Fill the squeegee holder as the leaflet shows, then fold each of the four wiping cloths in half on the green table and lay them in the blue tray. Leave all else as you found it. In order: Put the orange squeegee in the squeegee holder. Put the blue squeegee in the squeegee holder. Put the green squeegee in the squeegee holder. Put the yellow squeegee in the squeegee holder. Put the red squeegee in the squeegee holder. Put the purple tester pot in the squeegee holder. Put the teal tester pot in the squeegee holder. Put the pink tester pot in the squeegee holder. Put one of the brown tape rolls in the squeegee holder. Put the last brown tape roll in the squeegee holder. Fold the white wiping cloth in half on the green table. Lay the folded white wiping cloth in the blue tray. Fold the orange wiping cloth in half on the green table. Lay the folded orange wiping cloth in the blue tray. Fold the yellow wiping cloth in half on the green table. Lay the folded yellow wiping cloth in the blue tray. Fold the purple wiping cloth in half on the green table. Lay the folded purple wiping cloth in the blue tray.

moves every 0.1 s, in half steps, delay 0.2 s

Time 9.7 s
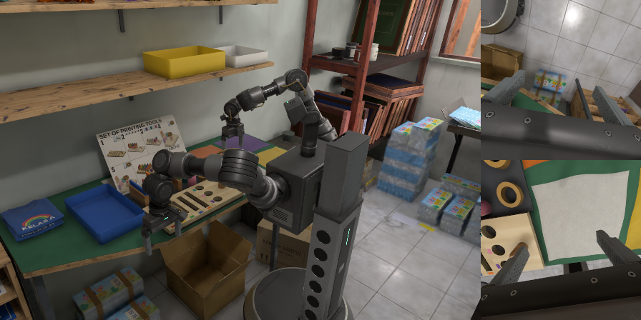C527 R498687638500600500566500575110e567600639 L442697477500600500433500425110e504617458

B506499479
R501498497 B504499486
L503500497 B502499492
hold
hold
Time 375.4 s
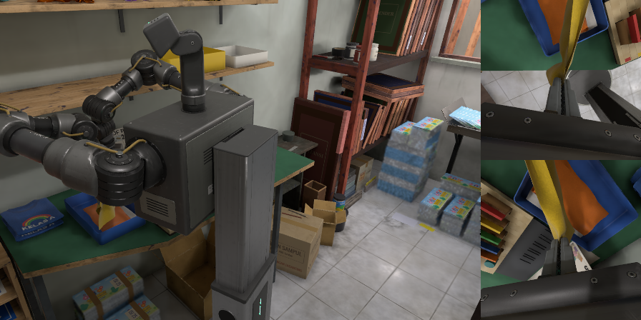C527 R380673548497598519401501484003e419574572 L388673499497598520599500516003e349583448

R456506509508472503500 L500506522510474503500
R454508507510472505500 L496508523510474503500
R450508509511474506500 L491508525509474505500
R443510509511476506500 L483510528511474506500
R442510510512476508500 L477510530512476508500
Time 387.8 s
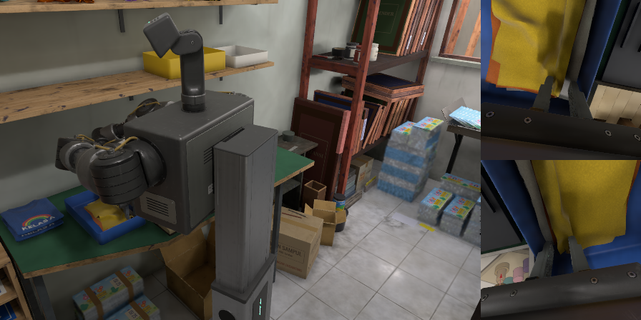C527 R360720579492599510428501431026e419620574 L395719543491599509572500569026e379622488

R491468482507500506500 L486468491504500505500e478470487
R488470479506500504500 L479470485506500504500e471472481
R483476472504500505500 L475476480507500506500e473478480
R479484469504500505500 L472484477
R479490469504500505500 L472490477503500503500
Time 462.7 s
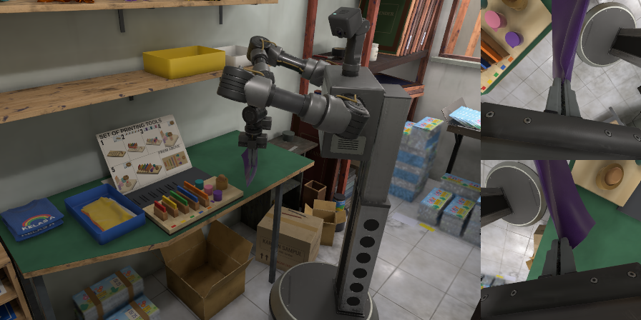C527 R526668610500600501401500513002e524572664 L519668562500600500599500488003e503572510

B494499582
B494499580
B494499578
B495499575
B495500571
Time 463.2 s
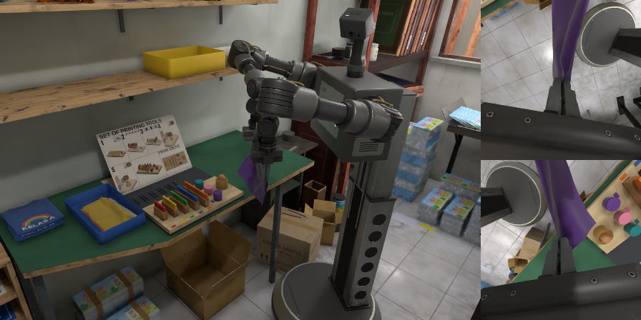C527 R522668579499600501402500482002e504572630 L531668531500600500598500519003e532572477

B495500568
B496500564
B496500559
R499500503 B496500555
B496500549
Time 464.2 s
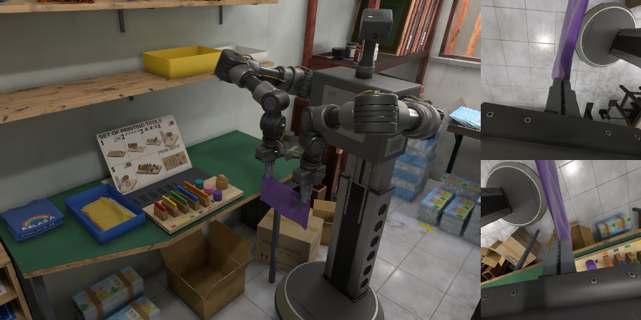C527 R534668537499600500419499441002e495572575 L563668497500600499580500559003e587572449

B499500513
R499500503 B500500507
R499500503 L498500501 B501500502
B505500500
B512500500
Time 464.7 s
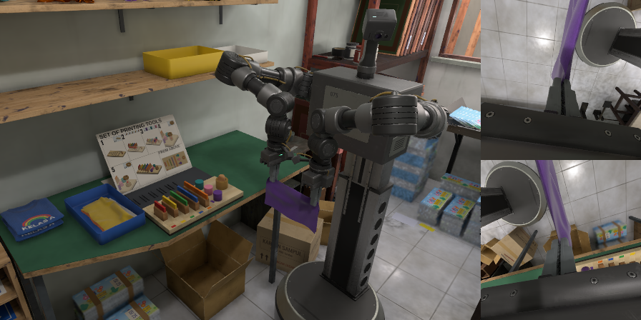C527 R537668532499600500423499436002e496572567 L569668494500600499576500565003e596572447

B519500500
B525500499
B531500499
B537500500
B542500500
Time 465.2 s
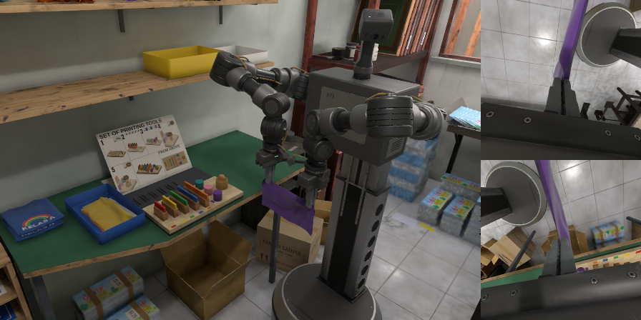C527 R532668527499600500423499436002e490572562 L563668489500600499576501565003e590572442

B546500500
B552500500
B557500500
B561500499
B564500499
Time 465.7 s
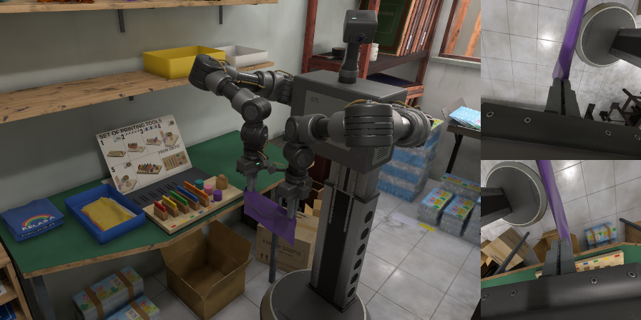C527 R514668512499600500423499436002e472572547 L545668474500600499576501564003e572572427

B566500499
B569500499
B571500499
B571500499
B573500499
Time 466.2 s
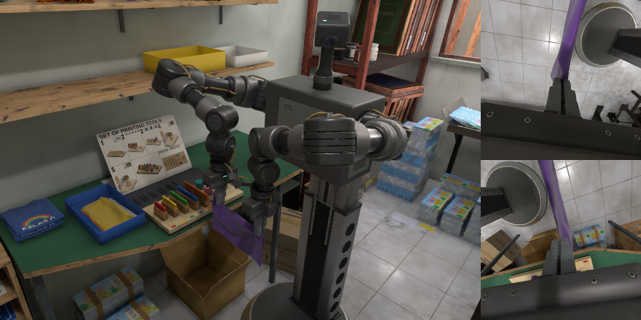C527 R486668490499600500423499436002e445572525 L517668452500600499577501564003e544572405

B573500500
B573500500
B571500499
B569500499
B568500499
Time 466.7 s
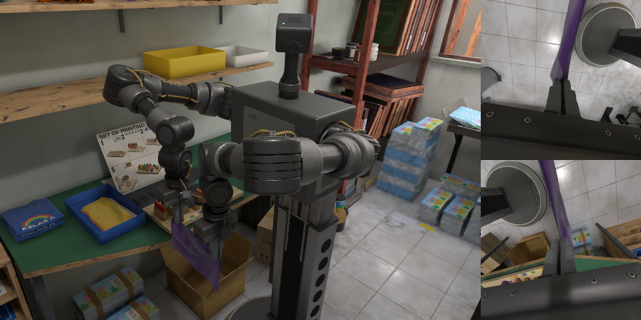C527 R456668465499600500423499436002e415572500 L487668427500600499577500564003e514572380

B566500499
B562500499
B558500500
B554500500
B549500500
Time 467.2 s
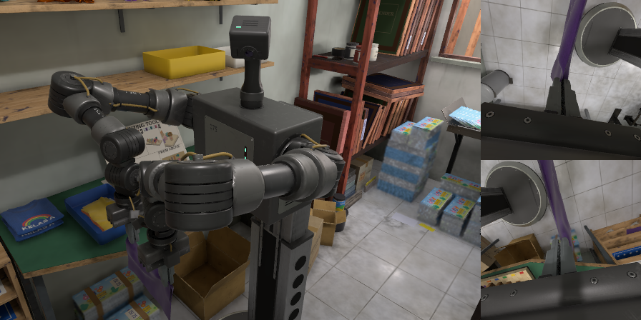C527 R427669442499600500423500436002e387572478 L458669404500600500577500564003e486572357

B545500499
B540500499
B534500500
B527500500
L503498503500500500500 B522500500
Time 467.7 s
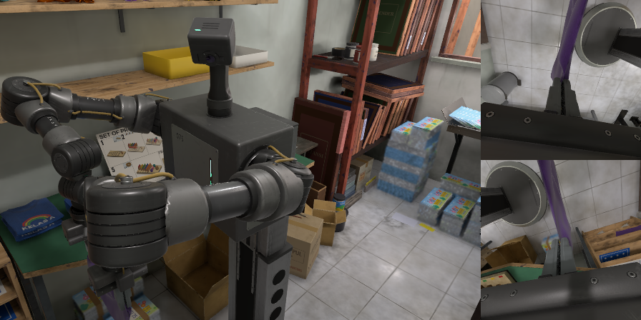C527 R407668426499600500423500437002e367572461 L438668387500600500577500564003e465572341

B516500500
B509500500
B503500499
B500500494
B499500486
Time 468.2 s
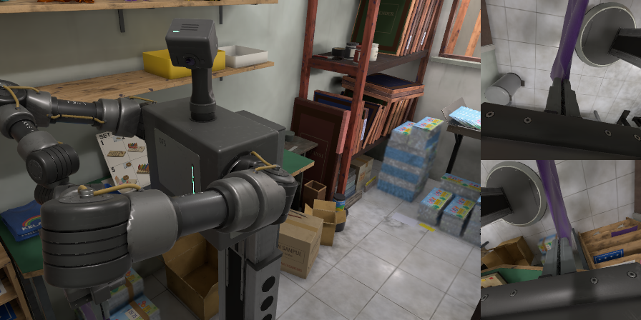C527 R399669419499600500423500437002e358572455 L430669381500600500577500564003e457572334

B500500477
B500500469
B500500460
R497500503 B500500453
B500500446
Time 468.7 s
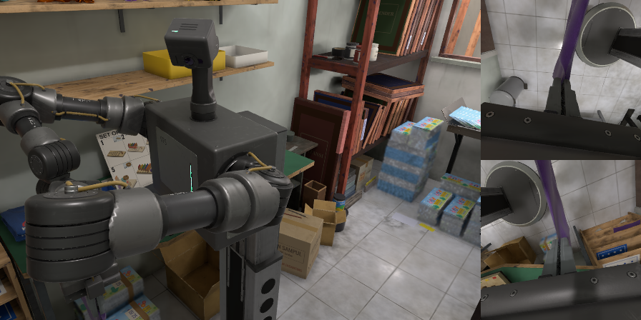C527 R397668425499600500419499442002e358572463 L425668385500600500581500559003e449572336

B500500440
L499500503 B500500434
R499500503500502500500 B500500429
B500500425
B500500422
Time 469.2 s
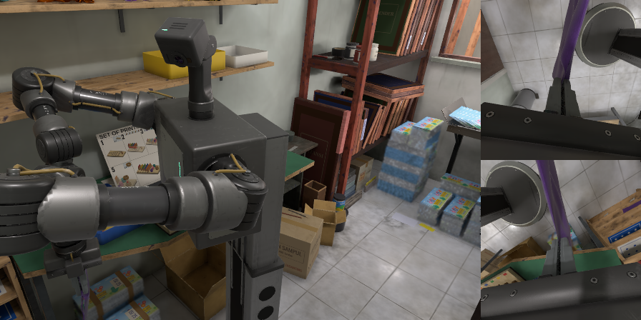C527 R391668446499600500409499460002e361572491 L410668400500600500591500541003e423572348

B500500420
B500500418
L502498499 B500500416
B500500417
B500500418
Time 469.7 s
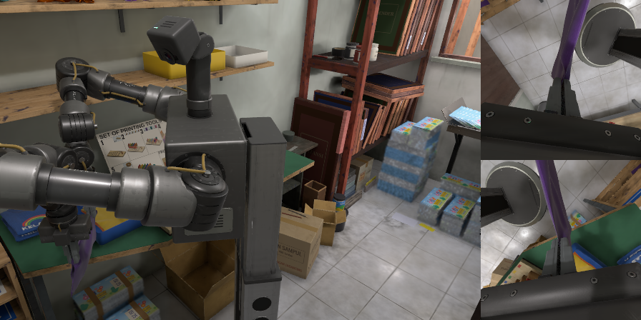C527 R390668476499600500401500489002e375572528 L395669427500600500599500512003e393573372

B500500421
B500500425
B500500428
B500500433
B500500439
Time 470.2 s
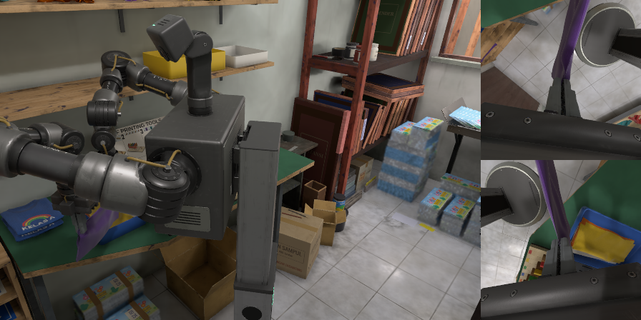C527 R399668505500600500402500519002e400572559 L389668457500600500598500482003e371572406

B500500446
R499500498 B500500453
B500500460
L500500496 B500500468
B500500477
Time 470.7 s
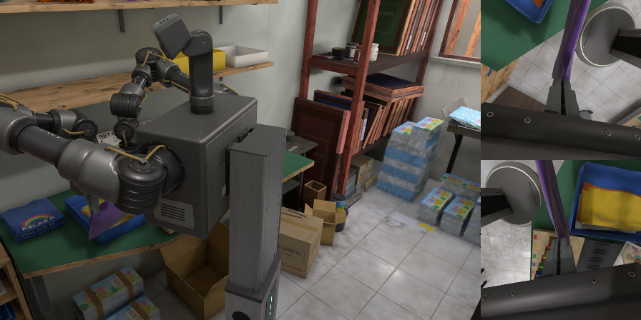C527 R410668524500600500408499540002e423572577 L390668480500600500592500461003e361572434

B500500485
R499500498 L499500496 B500500493
hold
hold
hold
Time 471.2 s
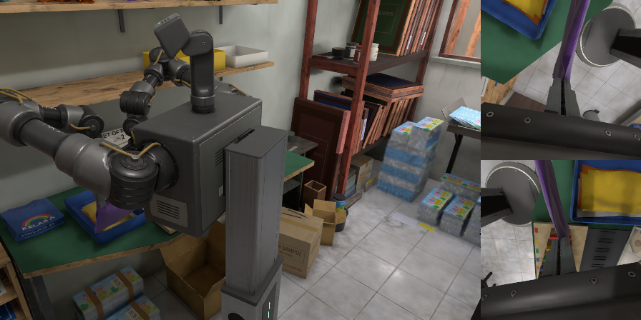C527 R415668530500600501412499547002e432572582 L392668487500600500589500454003e359572444

R500500500500498500500
hold
R502500499500500500500
hold
R500498500
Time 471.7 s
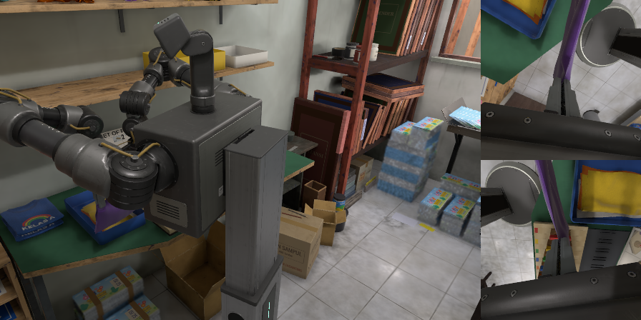C527 R415668530500600501411499546002e432572582 L392668487500600500589500454003e359572443

hold
hold
hold
hold
hold
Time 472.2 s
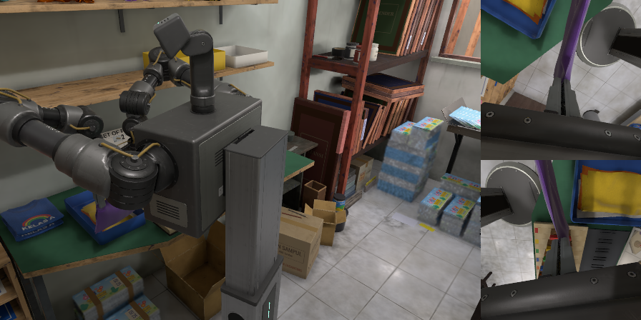C527 R415668530500600501412500547002e432572582 L392668487500600500589500454003e359572443

R496500501500498500500 L500500500
R491502506500496500500 L499500503502498499500
R485502510501492497500 L499502503503494497500
R480502514503490497500 L498502505503488497500
R474502515506486498500 L498502505504484499500
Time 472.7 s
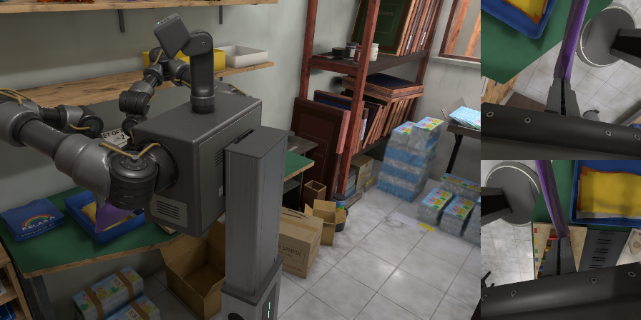C527 R414668530500600500411500545002e432572582 L392668487500600500589500454003e359573443

R469504519506482500500 L497502508506482498500
R465504520506480500500 L497504508507480497500
R459504522506476498500 L495504510508476499500
R456504524507476497500 L498506511508476499500
R456506524508474499500 L499506513507476497500
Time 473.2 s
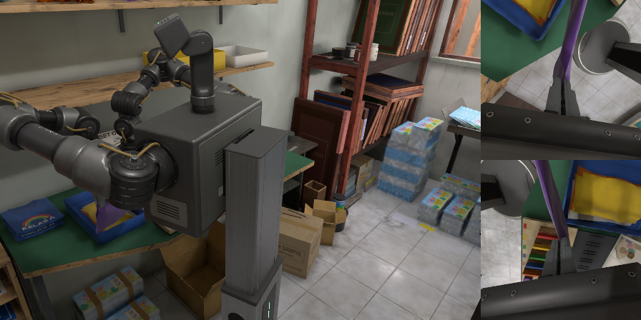C527 R408669535501600504406500533002e431573580 L391669489502600504594499466003e357575441

R456506524509474501500 L498506516507474497500
R455504522509474501500 L498504516506474500500
R454504520508476499500e485494472 L498504516507474502500
R453504518508476499500 L498504516509474501500
R453504518509474501500 L498506518508474499500
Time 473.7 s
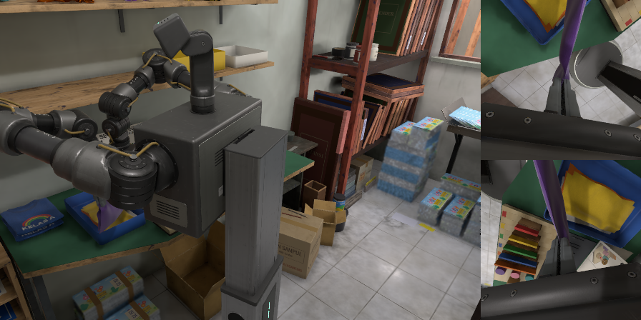C527 R397671540501599511401500512002e428573576 L391671492502599511599500488003e356578439

R455504517509474501500 L497508519508476499500
R455504517507474502500 L497508520507476502500
R455504517508474503500 L498508522507474502500
R455506516508474503500 L498508522507474502500
R454506514508474503500 L498508522509474501500
